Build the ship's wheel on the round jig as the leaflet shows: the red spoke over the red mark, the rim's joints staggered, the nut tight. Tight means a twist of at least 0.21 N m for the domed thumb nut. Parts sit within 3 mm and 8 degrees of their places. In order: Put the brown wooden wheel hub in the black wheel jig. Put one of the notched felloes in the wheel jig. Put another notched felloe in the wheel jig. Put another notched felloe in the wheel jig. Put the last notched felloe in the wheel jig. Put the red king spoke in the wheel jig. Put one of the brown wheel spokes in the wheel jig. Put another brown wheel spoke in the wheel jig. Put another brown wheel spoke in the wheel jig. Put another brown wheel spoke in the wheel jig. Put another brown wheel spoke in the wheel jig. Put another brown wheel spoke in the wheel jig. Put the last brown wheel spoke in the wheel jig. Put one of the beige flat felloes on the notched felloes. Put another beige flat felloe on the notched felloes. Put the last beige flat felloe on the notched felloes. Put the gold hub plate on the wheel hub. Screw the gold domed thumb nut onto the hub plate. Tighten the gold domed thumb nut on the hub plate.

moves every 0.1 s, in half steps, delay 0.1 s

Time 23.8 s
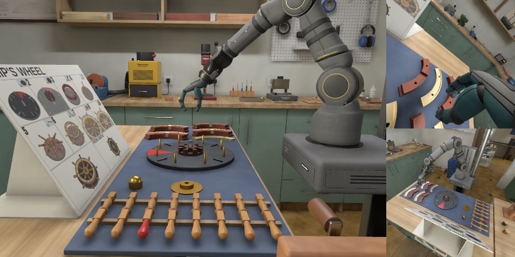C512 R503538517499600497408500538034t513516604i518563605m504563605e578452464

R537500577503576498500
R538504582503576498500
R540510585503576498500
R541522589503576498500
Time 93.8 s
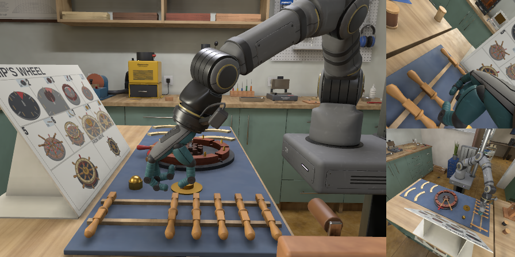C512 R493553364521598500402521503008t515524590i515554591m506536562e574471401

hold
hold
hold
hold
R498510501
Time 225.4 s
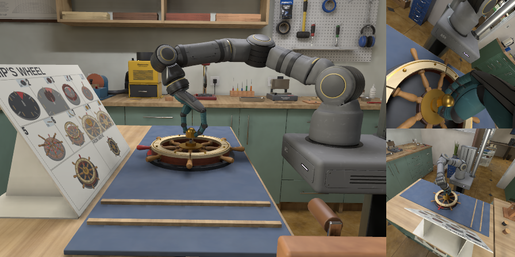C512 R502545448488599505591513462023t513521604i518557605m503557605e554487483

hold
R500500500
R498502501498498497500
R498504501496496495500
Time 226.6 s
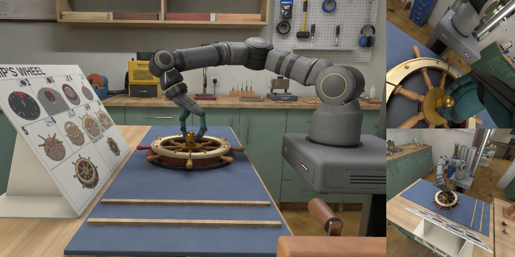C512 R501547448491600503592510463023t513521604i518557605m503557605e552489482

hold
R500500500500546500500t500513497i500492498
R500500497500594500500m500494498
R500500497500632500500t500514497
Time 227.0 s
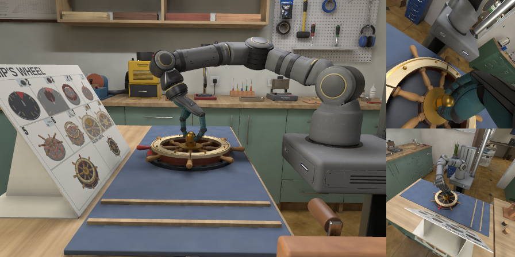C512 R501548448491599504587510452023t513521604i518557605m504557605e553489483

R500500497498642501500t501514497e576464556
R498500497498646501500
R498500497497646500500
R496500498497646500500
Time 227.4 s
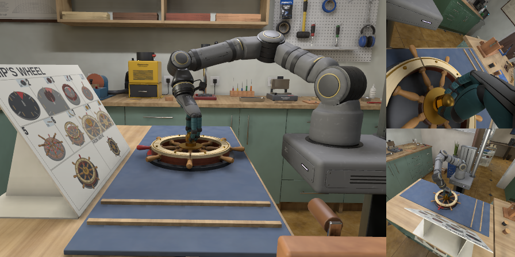C512 R502547447497599510514511402023t512521604i518556605m503557605e568480492

R496500498498646501500
R497500500498646501500
R496500501498644501500
R496502501498636501500
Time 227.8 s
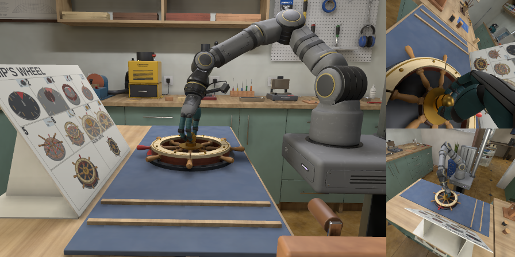C512 R501548447505599509443511418023t512521604i518556605m503557605e578468489

R497504502500628500500
R497502502501616502500t503514496i499492498
R498500504501600502500
R500498503500588503500
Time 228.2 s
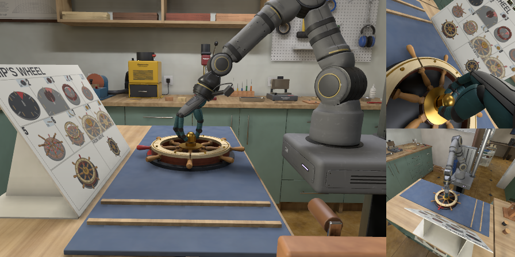C512 R501548447510599503402511485022t512522604i518556605m503557605e582449459

R500498503498584501500
R498498501500590500500
R498500504502600499500e483504460
R498500504503614500500
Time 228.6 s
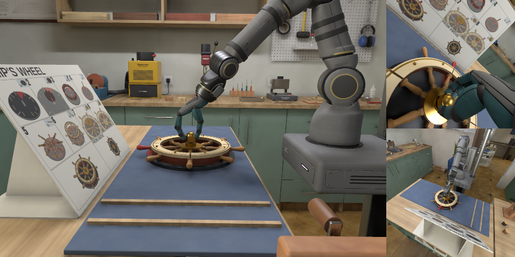C512 R501548447510599496407511536022t513522604i518557605m503558605e582448447

R498500504503628500500
R499500506504638499500
R501500504503642498500
R501500504503644498500
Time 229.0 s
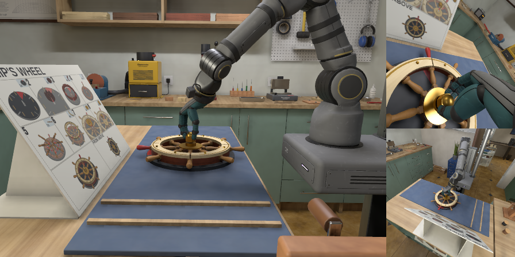C512 R501548448505599491459511590022t514522604i518557605m503557605e573452443

R502500503502644499500
R502500503502644499500e424552491
R504500502502644499500
R504500502500644497500
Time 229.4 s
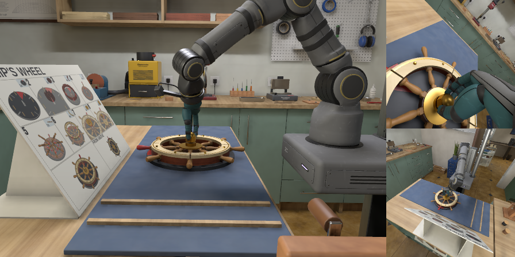C512 R501548448497600491541510591022t514522604i518557605m503557605e561460441

R504500502499644498500
R503500500499622498500
R503500500500578500500
R502500499500536500500
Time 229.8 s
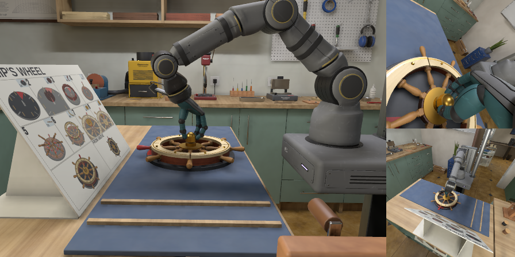C512 R501548448492600495591509541022t514522604i518557605m503557605e553467442

hold
Rt500513497
hold
R500500500t499511498i499493498m500496499
Rt500504499i500497499m500498499
Rt500500499i500501500m500501500
Rt500499500i500501500m500501500
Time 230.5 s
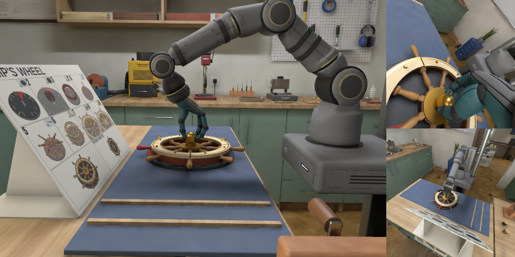C512 R501548448492600495593510537024t514521604i518557605m503557605e553467443

Rt500498500i500502500m500502500
Rt500498500i500502500m500503500
Rt500495500i500505500m500506500
Rt499495500i500505500
hold
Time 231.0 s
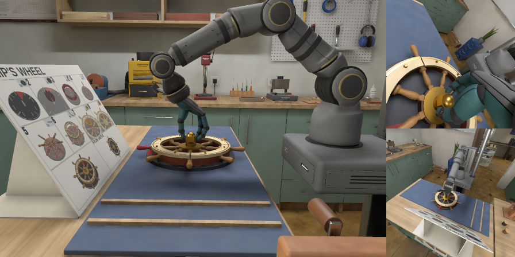C512 R501548448492600495593510537034t514516604i518563605m503563605e553467443

Rm501501500
R500498503500494500500
R500498503498458504500
R500498503497414510500i499500500
R500498500497378510500e552450496
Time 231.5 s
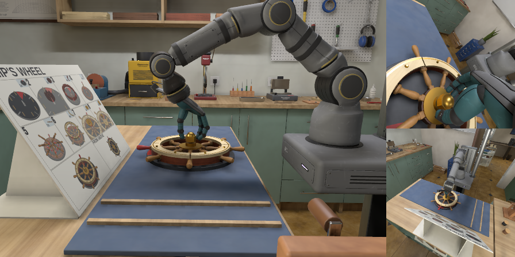C512 R501548448491599494590510542037t513514604i518564605m504564605e554467442

R498498501499362506500
R498498501501358502500
R497500500500358500500
R497498500500358500500
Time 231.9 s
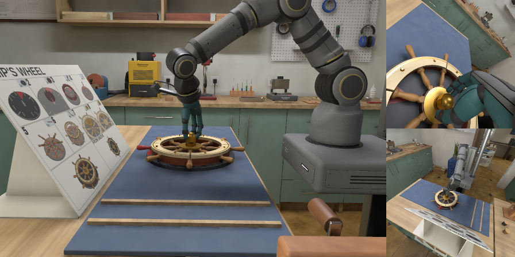C512 R501548448496599487527514595037t513514604i517564605m504564605e565456442

R497498500500358500500
R499498498500358500500
R500500497500360500500
R500500497500368500500
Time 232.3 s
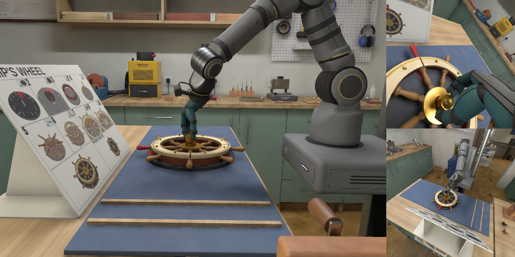C512 R501548448506599487457514589037t513514604i517564605m504564605e574451444

R499500498500376500500
R499498498500386500500
R498500501498392501500
R498500501498396501500
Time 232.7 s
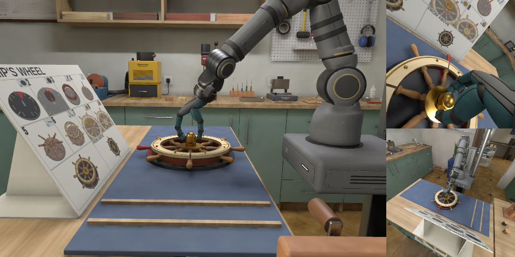C512 R501548447514599495408515535037t513514604i517564605m504564605e581449448

R500502503498392501500e496518600
R498498501498382501500
R497494500496372501500
R497492500496364501500
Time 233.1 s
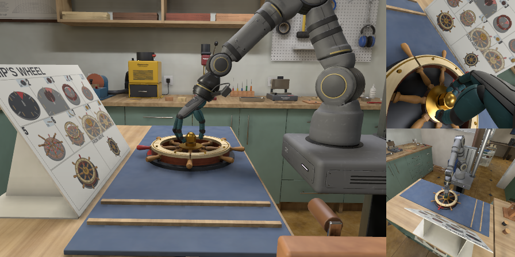C512 R502549447514599507408516464037t513514604i517564605m504564605e580453468

R498492501496360501500
R500496503497358500500
R502498503496358498500
R502500503498358497500
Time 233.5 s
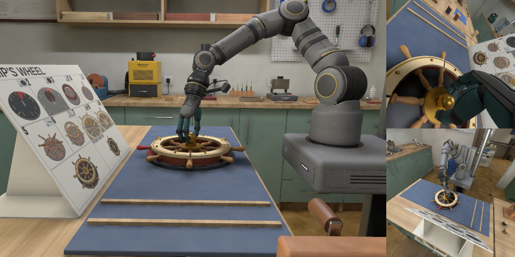C512 R501548447506599514454515413037t513514604i517564605m504564605e576464484

R502500503498358497500
R502500503499358498500
R502500503500358497500
R501500502502358499500
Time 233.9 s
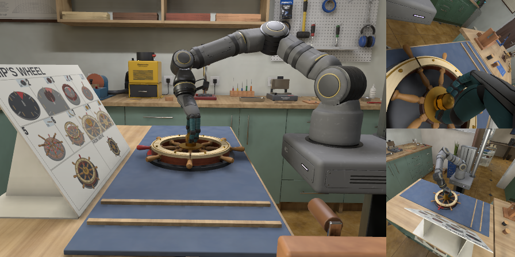C512 R501548448494599513534514407037t513514604i517564605m504564605e564478488

R501500502500384497500e446534463
R500500500500428497500
hold
hold
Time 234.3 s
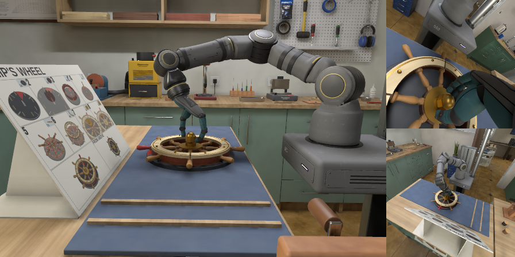C512 R501548448488599506586514451037t513514604i517564605m504564605e555484482

hold
hold
R501498502500500500500t500505500i500495500m500495500
hold
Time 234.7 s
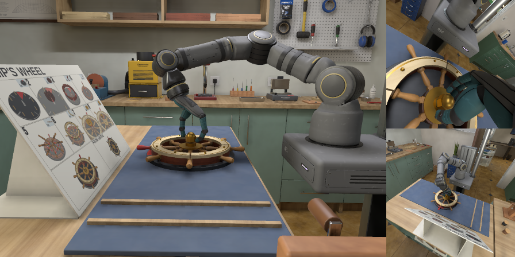C512 R501548448488599506588514454036t513515604i517563605m504563605e554484482

Ri500495500m500495500
R500500500t500504500i500495500m500495500
Ri500495500m500495500
Rt500503500i501500500m500499500
Ri500498499m500499499
Rt500508498i500494498m500497498
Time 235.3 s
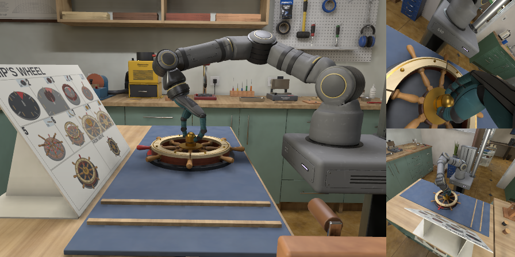C512 R501548448488599506588514454026t513520605i518558605m504558606e554484482

Rt501513497i499490498m500494498
Rt501514496
R500500500500524500500i500490498m500494499
R499500498500568500500
R499500498501610502500m500494498
R499500498500634500500e564462540
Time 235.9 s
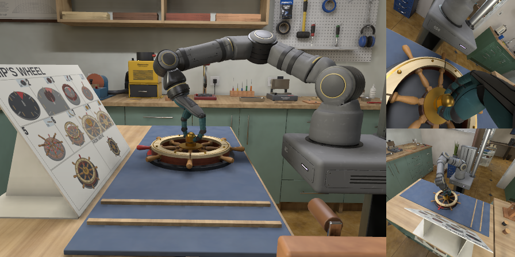C512 R502548448490599509576514437023t513521604i518556605m504557605e558482484

R497500500500642500500
R496500498498644501500
R496500501500644500500
R496500501498644501500
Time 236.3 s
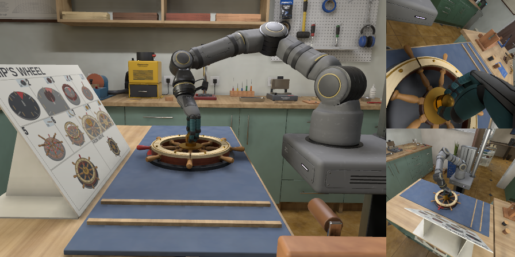C512 R502548447499599514506514401023t513521604i519556605m503557605e570472488

R497500502500644500500
R497500502500642500500
R497500502500640500500
R498502504501636502500
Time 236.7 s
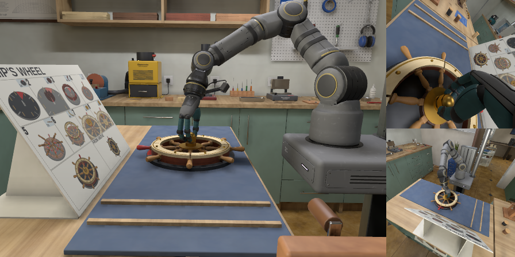C512 R501548447511599510431515429023t512521604i519556605m503557605e579457476

R499502506501630502500
R499500506501620502500
R501498504500614503500
R501498504500610500500t503514497i498491497
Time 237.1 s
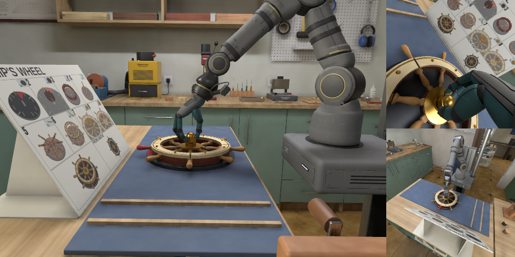C512 R501548447515599501401515495023t512521604i519556605m503557605e581449453

R501498504501614502500
R501498504503620500500
R501498504503628500500
R501500504503636500500e451520477
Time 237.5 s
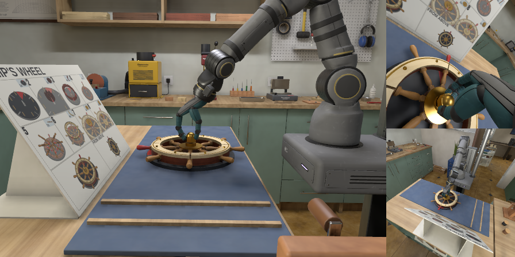C512 R501548447512599491420515557023t514522604i517557605m503557605e578449445

R502500506503640500500
R504500505502644499500
R504500502502644499500
R504500502502642499500
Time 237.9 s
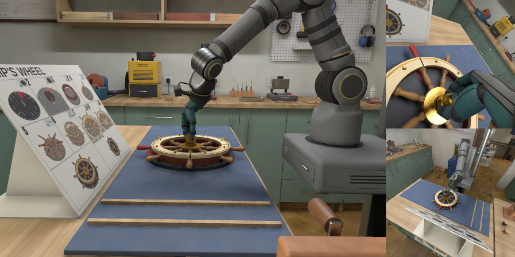C512 R501548448501599486487514598023t514521604i517557605m503557605e568454442

R504500499502642499500
R504500499500640500500
R504500499499640498500
R502500499499626498500
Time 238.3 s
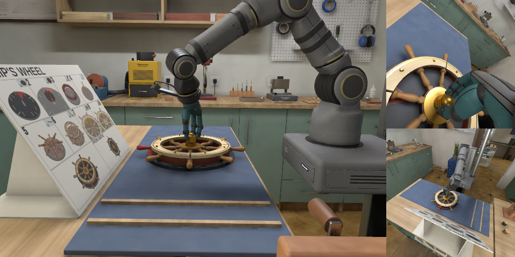C512 R501548448490599490564514575023t514521604i517557605m503557605e558462440

R502500499499586498500t500514496
hold
hold
R500500500500502500500
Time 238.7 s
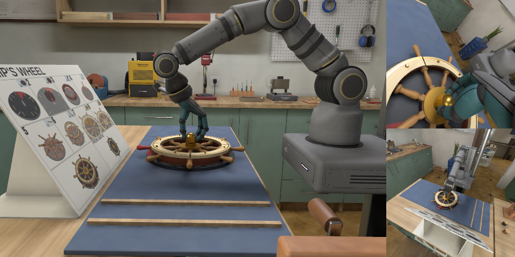C512 R501548448488599495592513538023t514521604i517557605m503557605e555465441

hold
Rt500512497i500491498m501495499
Rt500506499i500496499m500498500
Rt500499500i500501500m499500500
Rm500501500
Rt500498500i500502500m500502500
Rt500498500i500502500m500502500
Rt500496500i500504500m500504500
Rt500495500i500505500m500505500
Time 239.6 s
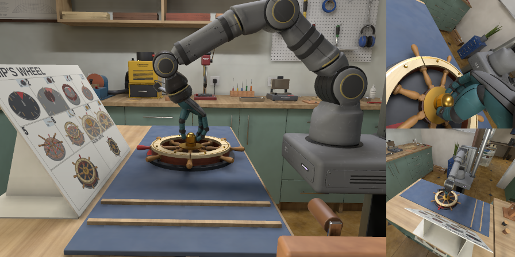C512 R501548448488599495592513537029t514518604i517560605m503559606e555465441

Rt499496500
Rm500503500
hold
R500498503500466500500
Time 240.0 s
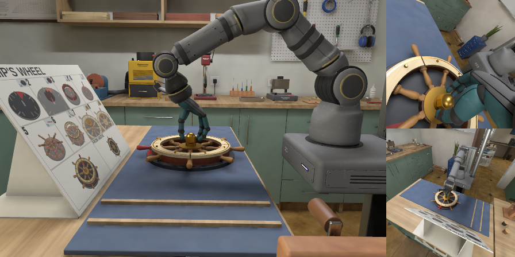C512 R501548448488599495592513537037t513514604i518564605m503564606e555465441

R497498502500420500500e523478498
R497498502500380500500
R497498502500362500500
R498498501500358500500
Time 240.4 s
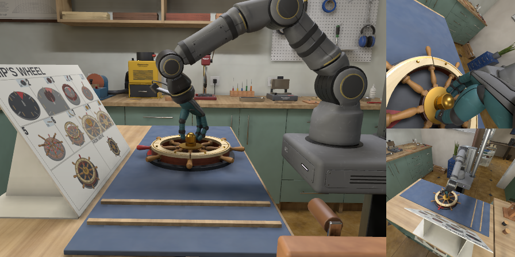C512 R501548448490599491573514567038t513514604i518564605m503565606e558463441

R497498500500356500500
R496500498500356500500
R497500500501356502500
R499500498500356500500
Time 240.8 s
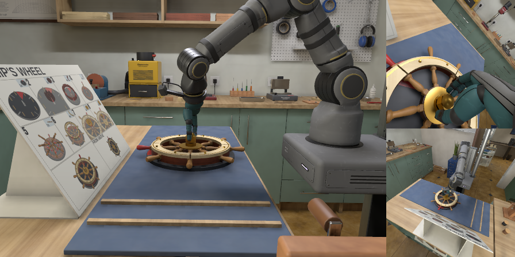C512 R500548448502599486489514598038t513514604i517564605m503565606e570453442

R500498497500358500500
R500498497500364500500
R499498498498376501500
R500498500498386501500
